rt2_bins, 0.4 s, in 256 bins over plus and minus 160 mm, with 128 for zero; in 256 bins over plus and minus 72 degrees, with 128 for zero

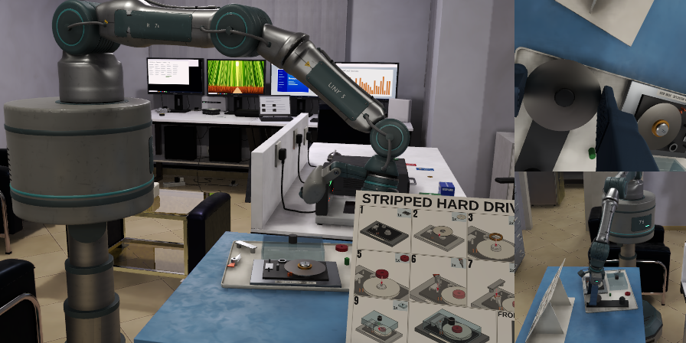R 510 -525 45, -22 -11 -97, -92 36 17, 79. Base. Camera -5 -1391 450, 31 92 -22, 95 -32 1

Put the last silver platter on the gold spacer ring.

0 128 128 130 128 128 128 51 128 128 128
